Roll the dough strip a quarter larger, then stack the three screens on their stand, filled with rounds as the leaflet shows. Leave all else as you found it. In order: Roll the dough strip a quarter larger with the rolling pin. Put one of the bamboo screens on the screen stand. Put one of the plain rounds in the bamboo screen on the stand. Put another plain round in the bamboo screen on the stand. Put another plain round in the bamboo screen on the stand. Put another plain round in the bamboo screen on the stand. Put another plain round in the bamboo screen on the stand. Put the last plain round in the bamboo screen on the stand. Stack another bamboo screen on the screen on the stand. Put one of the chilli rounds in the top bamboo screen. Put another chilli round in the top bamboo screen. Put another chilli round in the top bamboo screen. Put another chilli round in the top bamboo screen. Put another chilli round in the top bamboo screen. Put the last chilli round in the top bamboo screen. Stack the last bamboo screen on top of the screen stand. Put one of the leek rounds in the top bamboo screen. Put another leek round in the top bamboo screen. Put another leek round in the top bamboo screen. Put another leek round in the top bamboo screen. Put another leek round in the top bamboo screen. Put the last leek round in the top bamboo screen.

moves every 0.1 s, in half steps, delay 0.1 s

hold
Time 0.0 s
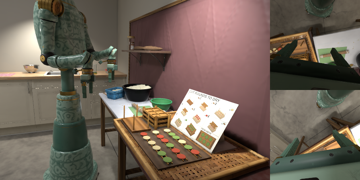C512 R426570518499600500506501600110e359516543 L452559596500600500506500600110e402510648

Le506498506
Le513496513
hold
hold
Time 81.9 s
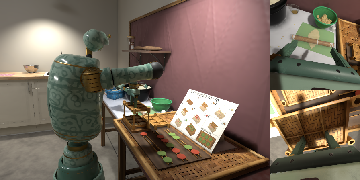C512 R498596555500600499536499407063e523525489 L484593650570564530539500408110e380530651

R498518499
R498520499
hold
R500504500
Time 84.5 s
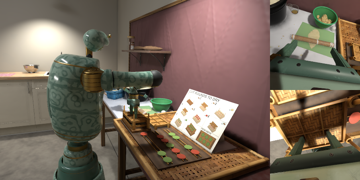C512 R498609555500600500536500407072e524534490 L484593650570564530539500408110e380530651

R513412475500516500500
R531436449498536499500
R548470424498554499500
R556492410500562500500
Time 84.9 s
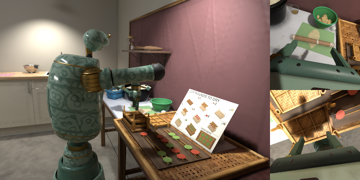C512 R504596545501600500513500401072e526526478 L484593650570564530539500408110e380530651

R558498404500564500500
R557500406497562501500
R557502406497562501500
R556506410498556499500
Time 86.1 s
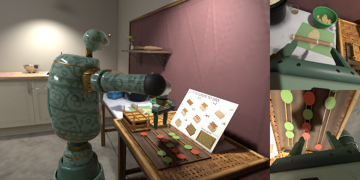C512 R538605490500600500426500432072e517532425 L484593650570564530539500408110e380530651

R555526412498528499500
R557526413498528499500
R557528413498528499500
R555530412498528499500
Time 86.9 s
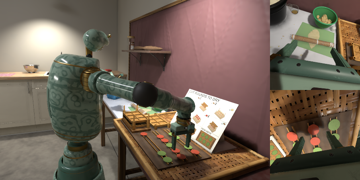C512 R559619457499600500407499463072e507539412 L484593650570564530539500408110e380530651

hold
hold
R497500501
R500504500
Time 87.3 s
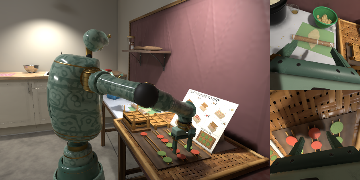C512 R560622456499600500407499464072e508540413 L484593650570564530539500408110e380530651

R500516500
R500530500
R498532499
R500524500
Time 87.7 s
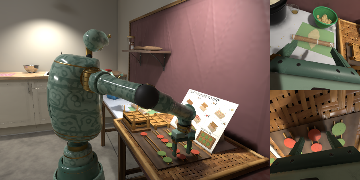C512 R560627456499600500407499464072e509541414 L484593650570564530539500408110e380530651

R500512500
hold
hold
R498498499501500498471
hold
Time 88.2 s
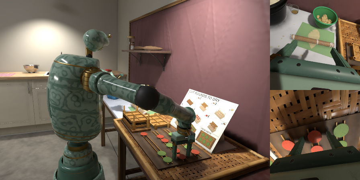C512 R560629456499600500407499464072e510543415 L484593650570564530539500408110e380530651

hold
hold
R500500500
hold
hold
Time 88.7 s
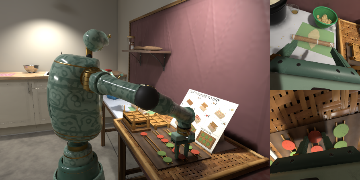C512 R560629456500600500407500464043e509543415 L484593650570564530539500408110e380530651

R499474502
R496450507
R483436532
R468440560
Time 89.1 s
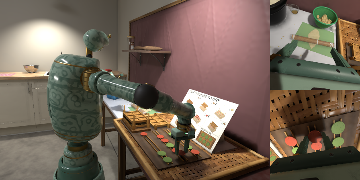C512 R559621459500600500407501464043e508540413 L484593650570564530539501408110e380530651

R459450583497500501500
R455462590e527482533
R453466593
R452466592
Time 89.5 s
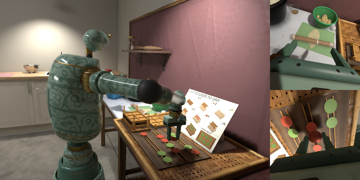C512 R550612477501600499407500464043e513536419 L484593650570564530539500408110e380530651

R452466595
R453466593
R452466595
R453466593
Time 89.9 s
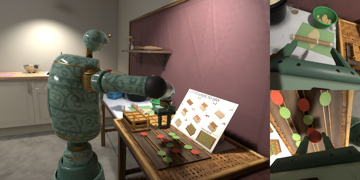C512 R540605497500600499407500464043e519534430 L484593650570564531539501408110e380530651

R452466595e531482577
R455468594
R453472593
R452478595500500500500
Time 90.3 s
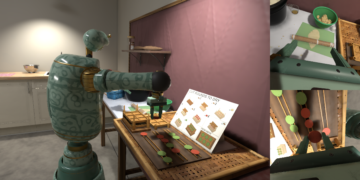C512 R531599515500600499407500464043e524532442 L484593650570564531539501408110e380530651

R452486595
R452492599
R452496599
R452498599
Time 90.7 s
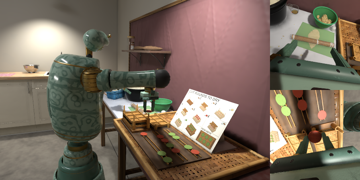C512 R520596538500600499407499465043e528531467 L484593650570564531540501408110e380530651

R452500599
R452502599
R452504599
R451514597
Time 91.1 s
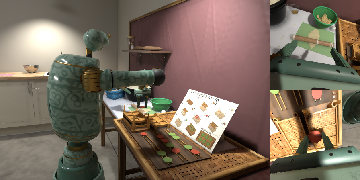C512 R510597559499600499407499465043e524533489 L484593650570564531540501408110e380530651

R459540583
R470564561
R484570535
R495558513
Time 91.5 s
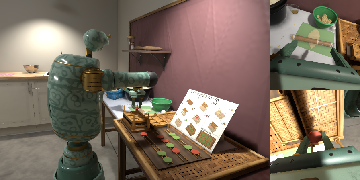C512 R503606572499600499407499465043e519539501 L484593650570564530539500408110e380530651

R499536502
R500514500
R501502498501498498500
hold
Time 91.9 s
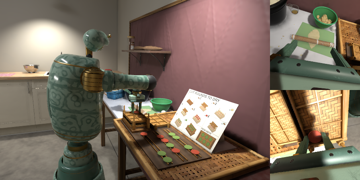C512 R503612573499600499406499465043e517544503 L484593650570564530539500408110e380530651

hold
R500500500500500500523
hold
hold
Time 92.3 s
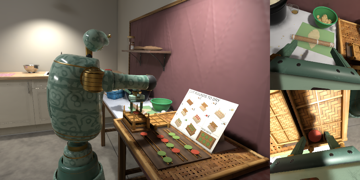C512 R503612573500600499407500464066e517544503 L484593650570564530539500408110e380530651

hold
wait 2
R501464494
R505430484
R512420453
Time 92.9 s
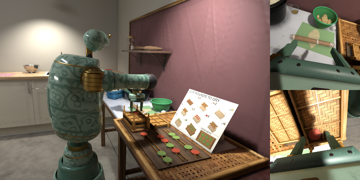C512 R503607572500600500407500464066e518542503 L484593650570564530539500408110e380530651

R516438423
R521462398
R523484388
R525496384
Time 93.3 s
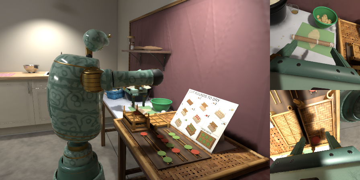C512 R508596553500600500407501464066e526533483 L484593650570564530539500408110e380530651

R526500383
R524500382
R523506383e498490387
R521528396
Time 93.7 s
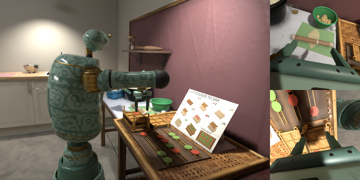C512 R512596532501600500407501464066e528532465 L484593650570564530539500408110e380530651

R518556415
R510584448499500502500
R504600477
R500594493
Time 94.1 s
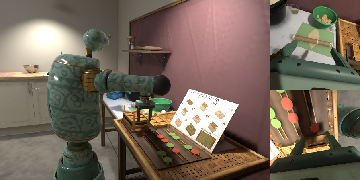C512 R516612517500600500407500464066e526540448 L484593650570564530539500408110e380530651

R499576497
R498542499
hold
hold
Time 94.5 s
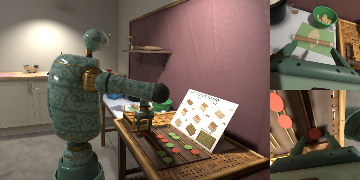C512 R515623517500600500407500464066e526546449 L484593650570564530539500408110e380530651

hold
R500516500
R500532500
R498534499
R498524499
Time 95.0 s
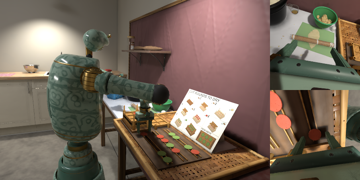C512 R516626517500600500407500464066e525548449 L484593650570564530539500408110e380530651

R498514499
hold
hold
R500498500
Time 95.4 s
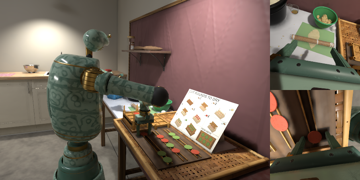C512 R515630517500600500407500464066e525550449 L484593650570564530539500408110e380530651

R500498500500500500477
hold
hold
hold
hold
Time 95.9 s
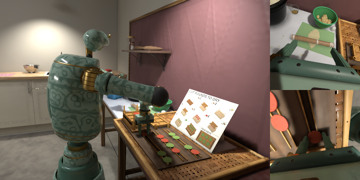C512 R516629517500600500407500464044e525550449 L484593650570564530539500408110e380530651

hold
R500476500e503480499
R500448500
R500416500
R498398499
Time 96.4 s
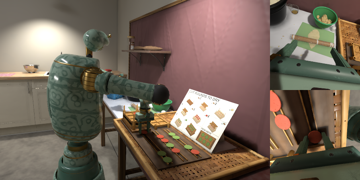C512 R516624517500600500407500464043e526547449 L484593650570564530539500408110e380530651

R497386505
R491392515
R475420546
R459452576e511472586
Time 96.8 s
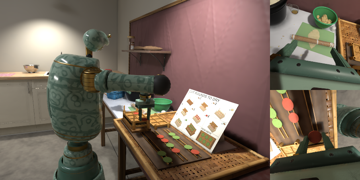C512 R514600519500600500407500464043e526533451 L484593650570564531539501408110e380530651

R450480596
R448492602
R446500601500500500500
R445500603
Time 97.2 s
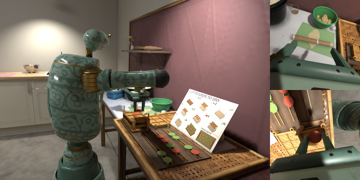C512 R506596536500600499407500464043e528532468 L484593650570564531540500408110e380530651

R445504603
R445512603
R454538589
R463564569
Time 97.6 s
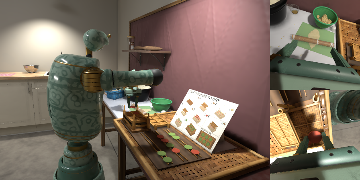C512 R494597557500600499407499464043e523534492 L484593650570564531540501408110e380530651

R478574540503500499500
R490562517
R496538502
hold
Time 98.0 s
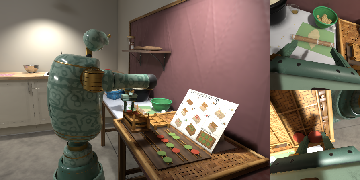C512 R489610567500600499407499464043e518543502 L484593650570564530539500408110e380530651

hold
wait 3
R501500498
hold
hold
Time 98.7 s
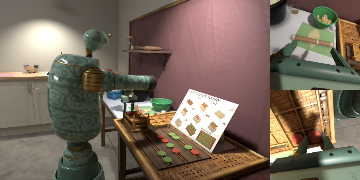C512 R489612567500600500407500464044e518544502 L484593650570564530539500408110e380530651

hold
R501500498500500500522
hold
hold
hold
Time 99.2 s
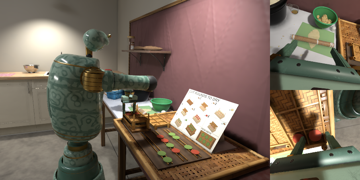C512 R489612567500600500407500464065e518544502 L484593650570564530539500408110e380530651

hold
hold
R502466497
R509432489
R530420466
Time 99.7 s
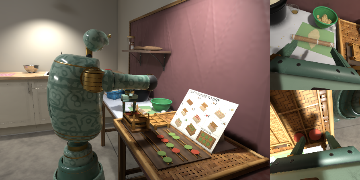C512 R490606566500600500407500464066e519540501 L484593650570564530539500408110e380530651

R551434442
R567460424
R573484418
R576496413
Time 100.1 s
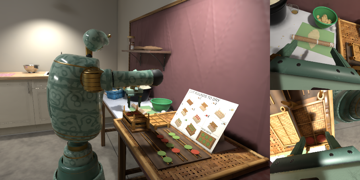C512 R501597554500600500407500464066e524534489 L484593650570564530539500408110e380530651

R576500413
R577500411
R578502414
R577506415
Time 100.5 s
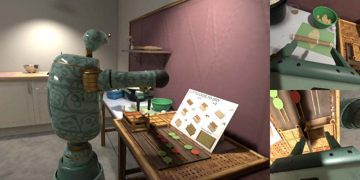C512 R517596536500600500407500464066e528532468 L484593650570564530539500408110e380530651

R574514416
R569536420
R562558428
R554576437499502502500e491530457
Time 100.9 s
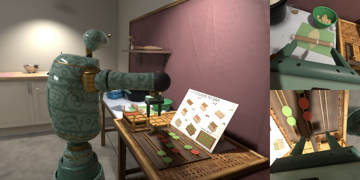C512 R533604518500600500407500464066e526535447 L484593650570564530539500408110e380530651

R546584446
R531582465
R516574481
R507546492
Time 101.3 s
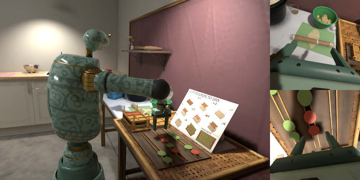C512 R540619510499600499407499464066e525541443 L484593650570564530539500408110e380530651

hold
hold
hold
hold
